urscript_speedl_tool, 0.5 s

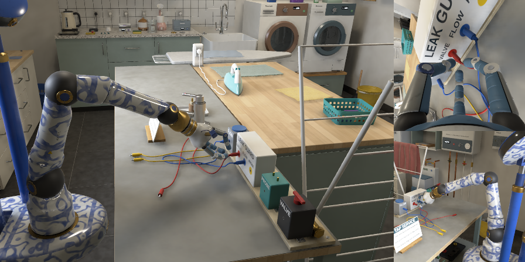R 105 558 1088, 77 61 16, -60 79 -12, 19, tips 0 -17 146, 16 9 147, -16 9 147. Base. Camera 634, 1 41 91, 100 -2 0

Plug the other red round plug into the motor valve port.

speedl(in_tool([-0.003, -0.005, -0.010, -0.09, -0.02, 0.00]), a=5)
rq_move(220)
set_thumb([0.000, 0.000, 0.000])
set_index([0.000, 0.000, 0.000])
set_middle([0.000, 0.000, 0.000])
set_base([0.000, 0.000, 0.000])
